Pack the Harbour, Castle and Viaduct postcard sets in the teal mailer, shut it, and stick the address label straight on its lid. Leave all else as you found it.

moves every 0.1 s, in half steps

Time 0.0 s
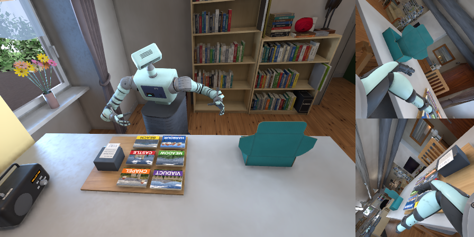C535 R410653480599488509510512401080t513490603i518589604m503590605e339685562 L551650485430483431436473572081t513510603i518411604m503411605e542667599

R500496502 L500498502
R500490502 L500492502
R500478504498500500500e500478502 L500480504498500500500e508484503
R501464506e503456506 L501466506e511470505
R503452506e505442507 L503456508e519456508
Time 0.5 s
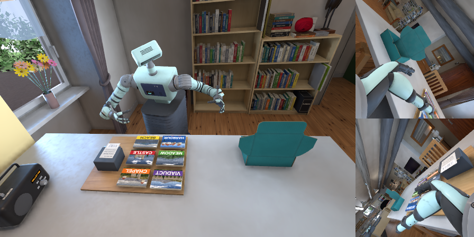C535 R410648480599488509510511401080t513490603i518589604m503590605e338680563 L551646485429482431436474572081t513510603i518411604m503411605e543664600

R502446504e505440506 L503448506e527446507
R500446502e506442503 L500446502500500500500e529442507
R500454500e509448505 L500452500e527446507
R500462500e511452507 L500462500e521454506
R498462502e511452509 L500462502e519454504
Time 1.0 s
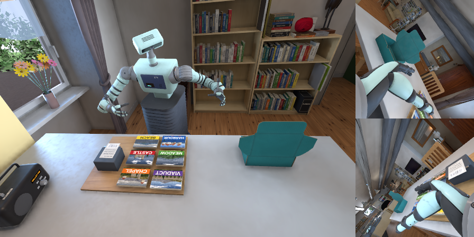C535 R410634481599488509510511401080t513490603i518589604m503590605e340664565 L551632485430481431436474573081t513510603i518411604m503411605e550650602

R498456502e511450507 L500456502e523448505
R500456502e511450505 L500456502e525446505
R500462502e511452505 L500460502e523448505
R500462500e509452505 L500460500e523448503
R500462500e511452505 L498460500e523448503
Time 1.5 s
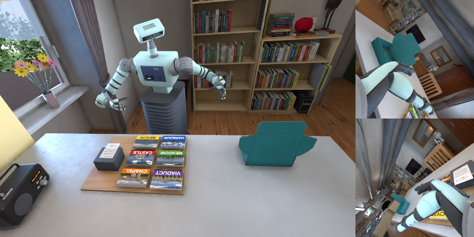C535 R410624481599488509510511401080t513490603i518589604m503590605e343651566 L552621485430482431436474573081t513510603i518411604m503411605e556636604

R500462500e511452505 L498460502e525444503
R500462502e511454505 L500462502e525444503
R498472502e511458507 L500470500502500500500e518454502
R498484500e511470507 L500482500e512470499
R498496500502500500500 Le506484499
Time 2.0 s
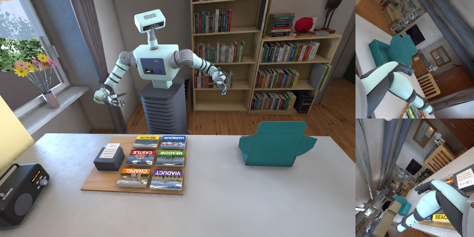C535 R410616480599488509510511401080t513490603i518589604m503590605e346639568 L551613485430482431436473572081t513510603i518411604m503411605e561624604

R500500500
hold
L498494502
hold
Li500499500
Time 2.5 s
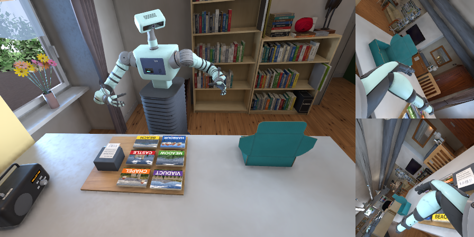C535 R410617480599488509510512401080t513490603i518589604m503590605e346639568 L551614485429482431436473572081t513510603i518411604m503411605e561623604

Lt500505498i500494497m500497498
L500496502t500512494i500486493m500490495
Lt498516490i500482488m500484490
Lt499515489i500483487m500483488
Lt500510491m500489491
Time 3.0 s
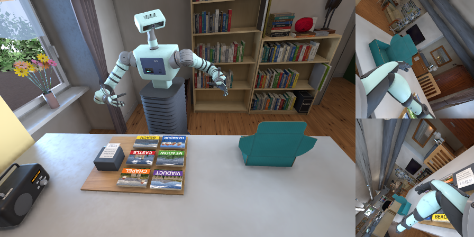C535 R410617480599488509510512401080t513490603i518589604m503590605e346639568 L551614484429482431436473572081t512526595i518395594m503396596e561623604

Lm500494494
Lm500497498
hold
R496494502502502498500t500504501i500496501m500496500 L498498498500500498500t500496504i500505504m500504504
R492486501505502491500t500510501i500490501m500490500 L491504491502504496500m500505504
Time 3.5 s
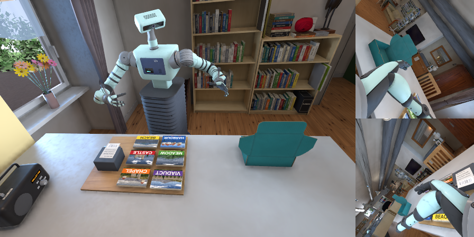C535 R410616480599487508510513401080t513492604i518586605m503587605e346639568 L551614484429483432436474573081t512529591i518392592m503391593e561623604

R486476498512504481500t500507502i500496501m500497500 L479514478501508490500i500505504m500506504
R475464493522508465500t500501500m500499500 L463524460500514484500t500498502i500505504m500505504e519524452
R465454492529512454500t500503500i500497500m500496500 L452532447500520480500e525528433
R455450491534512446500t500512501i500491501 L443540440501524476500t500498501e531520422
R449448492536508442500t500499500i500501500m500499500 L437542439501524474500
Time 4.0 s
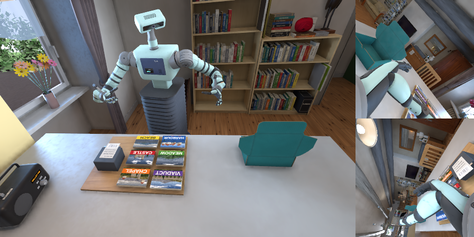C535 R402606477589454494510531406066t513501605i518579606m503580605e347642571 L540623472418495443445483582081t512525595i518398596m503397597e567628589

R445452494535506440500t500499500i500501500m500499500 L431542441501524472500t500496502i500504502m500503501
R441456495533506438500t500513500i500492500m500494500 L429542444501524472500t500499501i500499500m500500499
R437462497533504436500t500497499i500502499m500499500 L428542448503524472500i500499499m500499499
R437466497531502434500t500497499i500502499m500499500 L426542452503526472500e508508413
R436472499529502434500i500503499m500502500 L427540458501526474500
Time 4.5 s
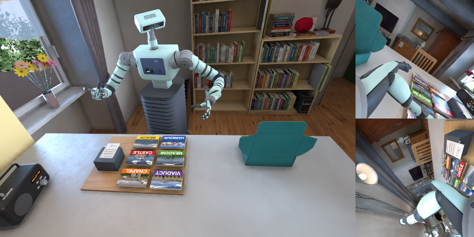C535 R382593474543416467534549420065t513501605i518579606m503578605e348644576 L517637456408520467465495594081t512524596i518398596m503397597e572631565

R436476501529500434500 L429540460501524474500
R434480502527498435500 L432540466503524472500
R434486504525496433500 L434538469503526472500
R436490505523494433500 L437538473501526472500
R438496507521494433500 L439540475501524472500
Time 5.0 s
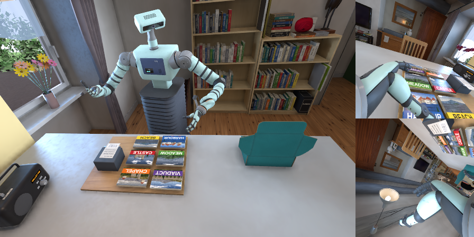C535 R362590474490416446565536433066t513500605i518578605m503579605e345643581 L498650447411544489488500599081t512524596i518398596m503397597e569632543

R441500509520494431500 L441542479501524472500
R441502511518494431500 L446542482501524474500
R445506512516494432500 L452544485501522476500
R447508514514492432500 L461542490500518480500
R451512516512492430500 L473530495500514486500
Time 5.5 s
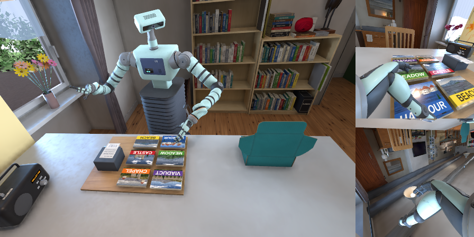C535 R347593475451444433580501440066t513500605i518578605m503579605e344643587 L486662443421561506507500600081t512524596i518398596m503397597e562633527

R454514517510494430500 L486516498501508492500
R458516517510494430500 L494504501500502496500
R462518518508494431500
R464520520506494431500
R468522520506494431500
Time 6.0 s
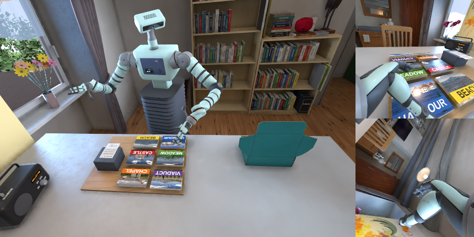C535 R335600480433491426569454444066t513500605i518578605m503579605e346645591 L484665443424564508511500599081t512524596i518398596m503397597e560633524

R472520521506494431500
R474520523504496429500
R479522525502498429500e530524499
R483522524502498429500e534526496
R485522526502500429500e532522494
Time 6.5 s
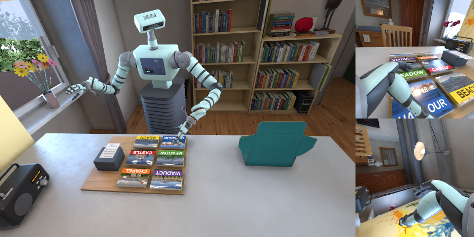C535 R328609486450540424522421443066t513500605i518578605m503579605e352650593 L484665443424564508511500599081t512524596i518398596m503397597e560634524

R489520525500502434500e530520495
R491518525501502437500e527518493
R492514521500502448500
R498508516500502464500
R499504510500502480500
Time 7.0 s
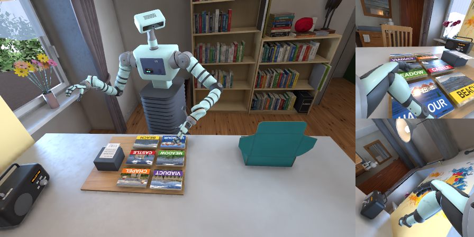C535 R327615491473559424482420443066t513500605i518578605m503579605e358654591 L484665443424564508511500599081t512524596i518398596m503397597e560634524

R499500506501500492500
hold
R500498502500500500500
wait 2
R500496502
R500494504 L500494502
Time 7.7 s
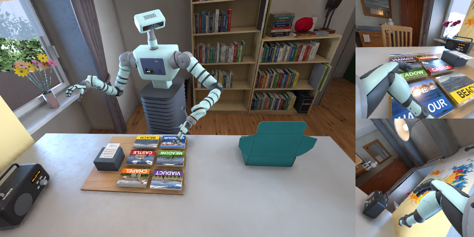C535 R327615491474560424481420443066t513500605i518578605m503579605e358654591 L484665443424564508511500599081t512524596i518398596m503397597e560634524

hold
hold
hold
L496502504500500496500
L493510505499500490500
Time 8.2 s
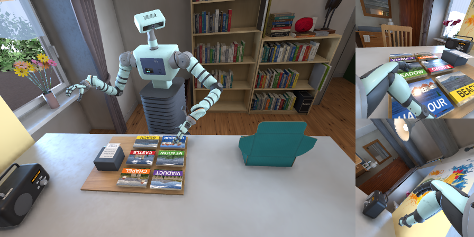C535 R327615492474560424481420443066t513500605i518578605m503579605e358654591 L484665443425566508511500599081t512524596i518398596m503397597e560633524

R498496502 L487524508498500482500
L481534508497500476500
L479540508497500474500
L481544506497500476500
L487536506498500482500
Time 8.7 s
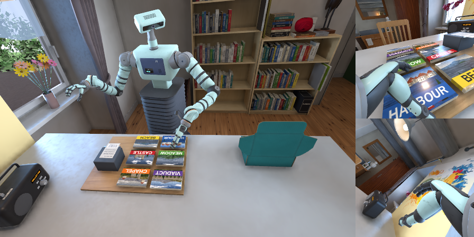C535 R327614492474560424481420443066t513500605i518578605m503579605e358654591 L480676444439579507511500599081t512524596i518398596m503397597e555637522

L491526505499500490500
L494512503
hold
L502498502
hold
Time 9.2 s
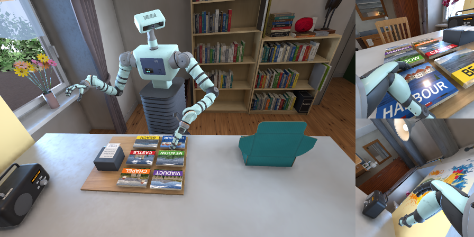C535 R327614492474560424481420443066t513500605i518578605m503579605e358654591 L479680445443582507511500599081t512524596i518398596m503397597e553639522

L500496502t500498501i500501501m500502502
Lt500492505i500507505m500508506
Lt500488507i500511507m500512507
Lt501493504i500504503m500500499
Lt500495501i499503500m500500498
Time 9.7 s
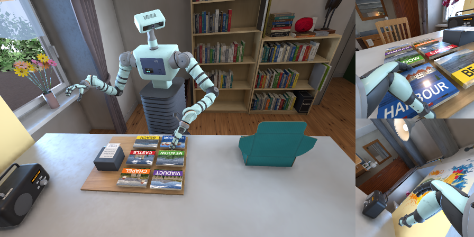C535 R327614492474560424481420443066t513500605i518578605m503579605e358654591 L479680445443582506511500599081t513519599i518401599m503401600e553639522

Lt500487503i499507501m500502498
Lt500485504i499510503m500506501
hold
Lt500486505i499512505m500508503
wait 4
L500486500
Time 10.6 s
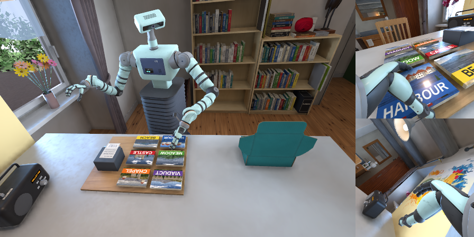C535 R327614492474560424481420443066t513500605i518578605m503579605e358654591 L479680445443582506511500599081t512517600i518403599m503403600e553639523

L500468502
L502442502e511486493
L507420505
L530414513
L555424520500498500500
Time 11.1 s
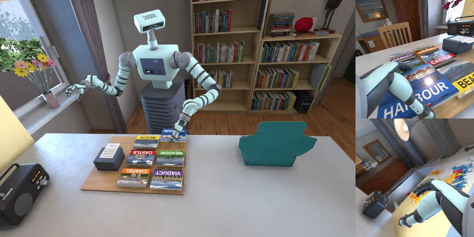C535 R327614492474560424481420443066t513500605i518578605m503579605e358654591 L482664446443582506511500599081t512517600i517403599m503403601e559633521

L580450529
L596478533500496500500
L603492535
L603498537500496500500e548456569
R500498502 L603500537e540460570
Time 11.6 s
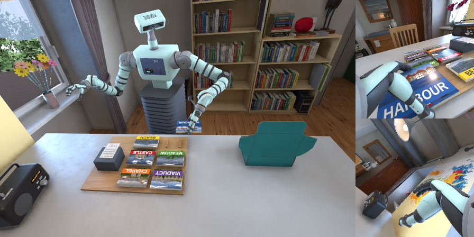C535 R327614492474560424481420443066t513500605i518578605m503579605e358654591 L507658454443582504507500600081t512517600i517403599m503403601e576618537

L603500537500496500500e532462569
L603498535500496500500e524472568
L605498536500496500500t499485504i500510503
L605500536500496500500
L605500536500496498500
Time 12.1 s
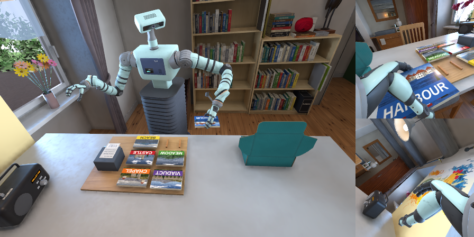C535 R327614492474560424481420443066t513500605i518578605m503579605e358654591 L535658463442582502504500600081t511517599i518403599m503403601e582612556

L605500536500496498500
L605500536500496500500
L605500536500496500500
L605498536500496500500
L599498535500496498500t502485505
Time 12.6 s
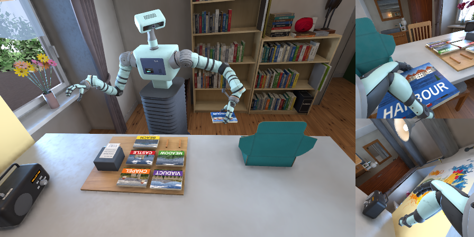C535 R327614492474560424481420443066t513500605i518578605m503579605e358654591 L563658472442582500500500600081t511517599i518403599m503403601e581613567

L588500532500496498500
L563500523
L538498516502498500500
L519498510
L507496505500498498500
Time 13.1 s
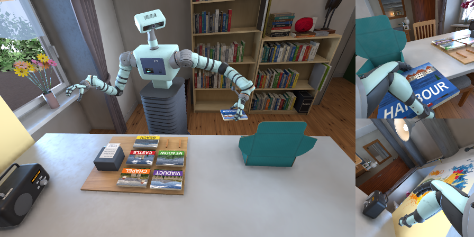C535 R327614492474560424481420443066t513500605i518578605m503579605e358654591 L578659477442582499498500600081t512517599i518404599m503403601e581614569

hold
hold
hold
B503506498
B507517494
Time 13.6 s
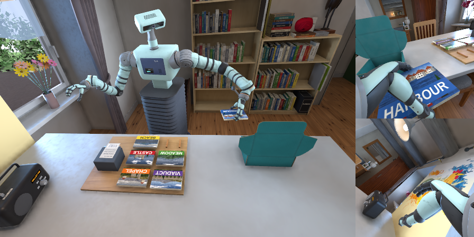C535 R327614492474560424480420443066t513500605i518578605m503579605e359654591 L578658477443582499498500600081t512517599i518403599m503403601e581614568

B512529490
B517539487
B521547484
L504502496t500485505m501507502 B523553482
B524556481
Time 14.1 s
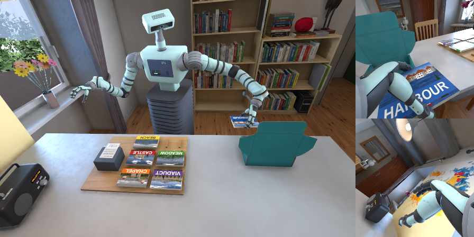C535 R339614483471560426478420444066t513500605i518578605m503579605e377654579 L589659457443582501503500600081t513517599i518404599m503403601e598614545

B525556481
B524554481
B521549483
B518542486
B514533489
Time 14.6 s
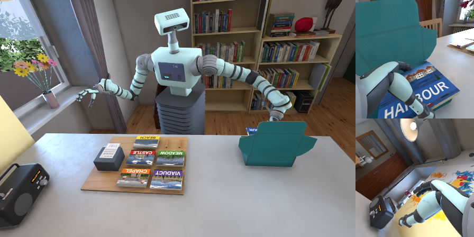C535 R355614469465560428474420445066t513500605i518578605m503579605e399654564 L603659426443582506510500600081t512518599i518404599m504403601e617613515

B510522493
B504510497
hold
hold
hold
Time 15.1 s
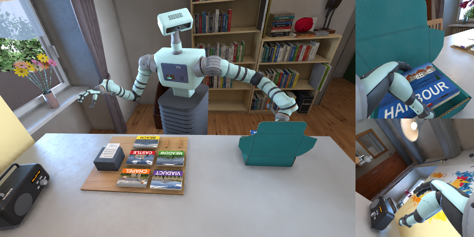C535 R358614467464560428473420446066t513500605i518578605m503579605e403654561 L606658419444582506511500599081t512518599i518404599m504403601e621613509

hold
hold
hold
hold
hold
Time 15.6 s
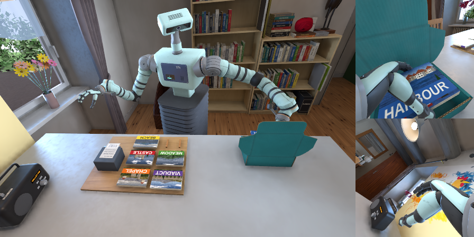C535 R359614466464560429473420446066t513500605i518578605m503579605e403654560 L606659418443582507511500599081t512518599i518404599m504403601e621614509

L495496493t502485504m499507501
L494506481
R500498500 L494530483
L497552490
L498566496
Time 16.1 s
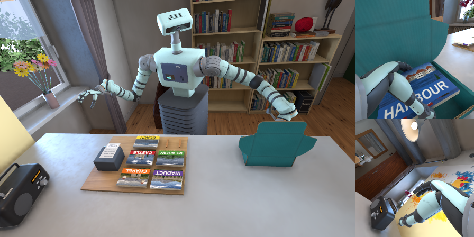C535 R359615466464560429473420446066t513500605i518578605m503579605e403654560 L605666414443582507511500599081t514517599i518403599m503404601e619618504

L498568500498500500500t499486505m501507502
L498558502
L500542502
L500530502
L500520504
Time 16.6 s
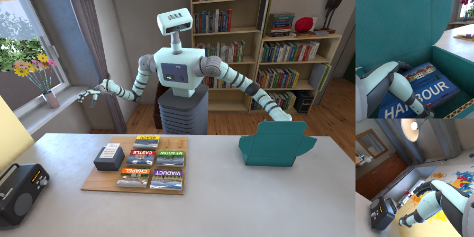C535 R359614466464560429473420446066t513500605i518578605m503579605e403654560 L605681414443582506512500599081t512518600i518404599m503404601e613628501

L500508504
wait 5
L498494502
hold
hold
hold
L500494500t500493503i500505502m500504501
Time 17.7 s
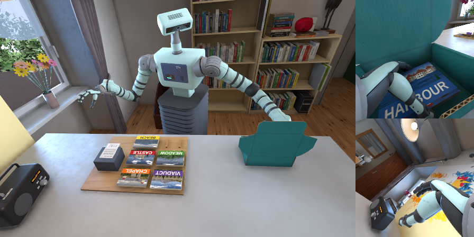C535 R359614466464560429473420446066t513500605i518578605m503579605e403654560 L605683414443582506511500599081t512518599i518404599m504404601e613628501

Lt500499500i500500501m500500501
L500492502t500501499i500499499m500499499
L498488504t497501499i500499498m500498498
L498478504t499503499i500497498m500498498
L500462502t499503498i500496498m500497498
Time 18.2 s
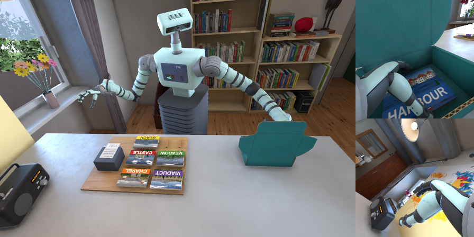C535 R359614466464560429473420446066t513500605i518578605m503579605e403654560 L605679414443582506511500599081t511520598i518401598m503401599e614627502

L500438502t499504498m500496498
L494418505m500497498
L475412509t501502499
L453416513i500499499
L430434518500500502500t501500499
